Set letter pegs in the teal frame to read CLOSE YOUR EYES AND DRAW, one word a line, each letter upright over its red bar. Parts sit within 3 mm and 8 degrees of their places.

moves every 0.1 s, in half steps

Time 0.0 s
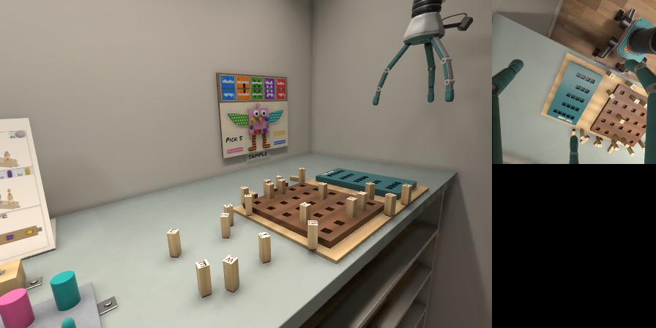C513 R615500414500600500417500444175t500404700i583548700m417548700e692447376

R498498496
B496502500
B485508500
R500496494 B470516500
B458523500
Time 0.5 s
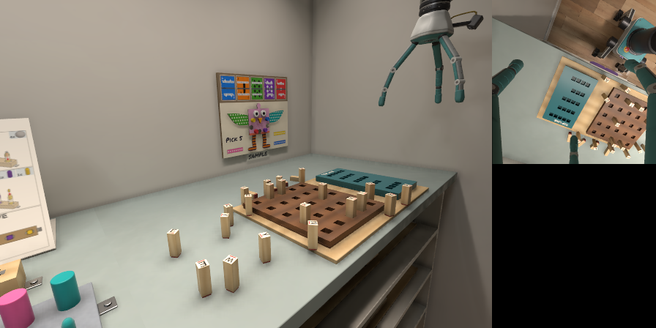C513 R616500406500600499417499444175t500404700i583548700m417548700e693447369

B452527500
B452527500
B458522499
B470515499
B485507500
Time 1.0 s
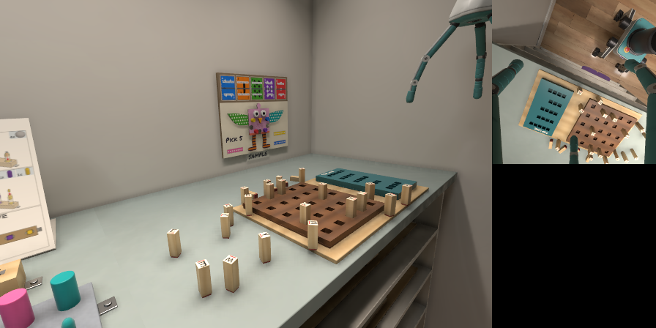C513 R617499381500600500417500444175t500404700i583548700m417548700e695447344

hold
hold
hold
hold
hold
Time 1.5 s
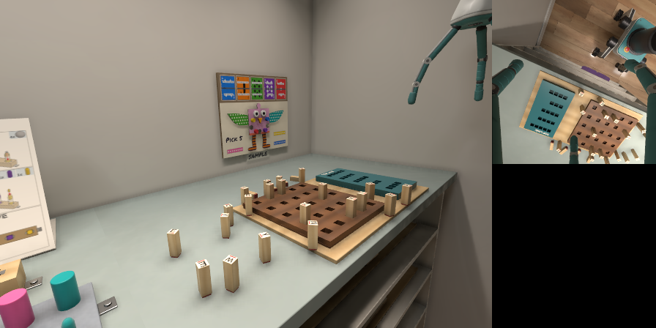C513 R619500382500600500417499444175t500404700i583548700m417548700e696448344

hold
hold
hold
hold
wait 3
R502500498500502502500
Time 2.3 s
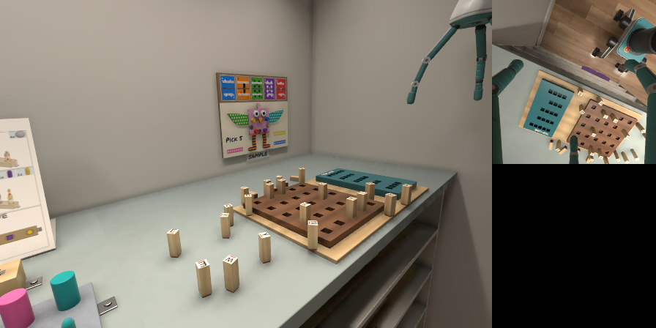C513 R618500382500600500417500444175t500404700i583548700m417548700e695447343

R504504500498504504500
R506508504498506506500e516534501
R508512505497508508500e518538499
R507516508497510510500e522546498
R507520508495512512500e520556503
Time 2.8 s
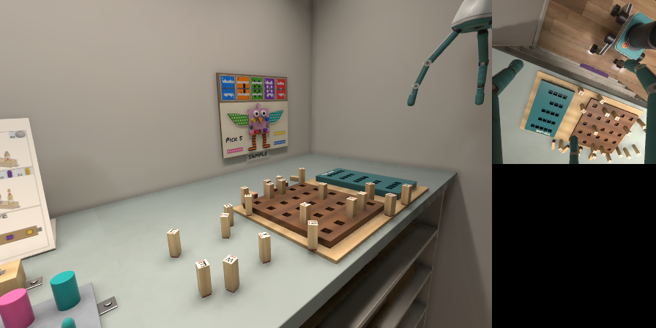C513 R619502383495600498415495448175t500404700i583548700m417548700e698452343

R505524510495512514500e520564505
R501528510493512515500
R493532511491512517500
R485536511491512517500
R475540512489510517500e502586526
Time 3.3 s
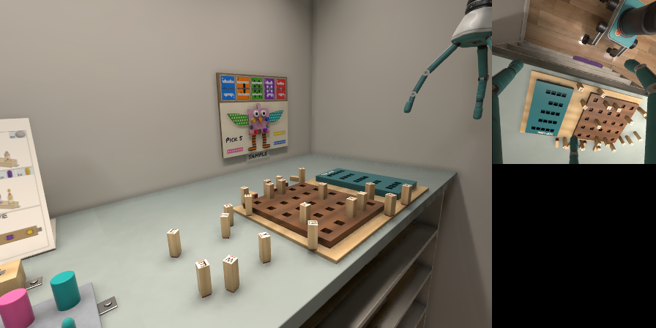C513 R618508385484599494412483456175t500404700i583548700m417548700e701465345

R465540511489508517500e494592533
R453540510489506517500e487590541
R440540508489504515500
R428536507489500513500e466572551
R418532504491498511500e458560551
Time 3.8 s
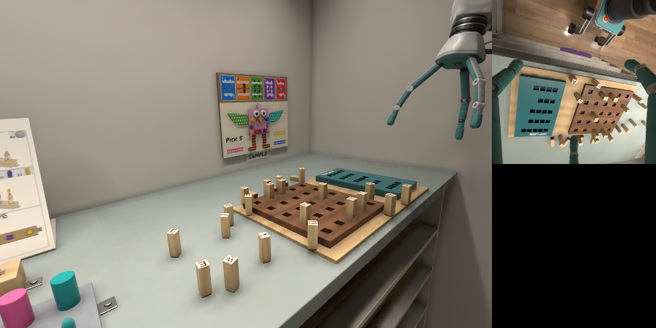C513 R609517387473595487413470461175t500404700i583548700m417548700e697484354

R406528501491494511500e444550558
R389524496493488511500e431544565
R375518491493482509500e417536572
R364512484494476506500e401524578
R360506478496474502500e395510576
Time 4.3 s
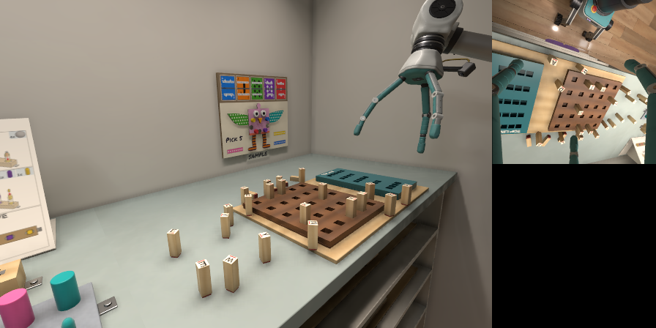C513 R586522387468592478419462456175t500404700i583548700m417548700e682493368

R362500472500472500500e387494573
R367494470504472496500e385478567
R375488465510472493500e384464559
R383484465513474489500e385450551
R393482464515476487500e391440540
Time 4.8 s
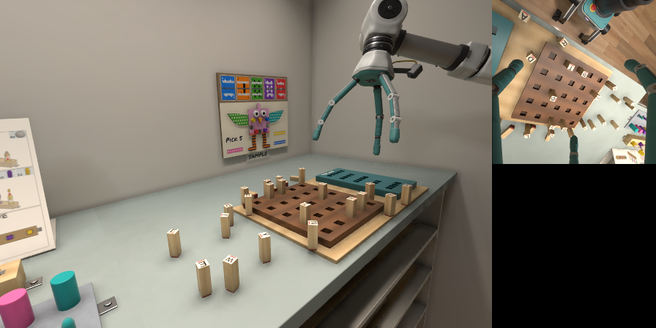C513 R560522381476594475428466440175t500404700i583548700m417548700e657489383

R405482467517480487500e398432530
R418484470519482487500e405432521
R428484473521484484500e415426512
R438484477521486484500e422426506
R449482482521488486500e430432501
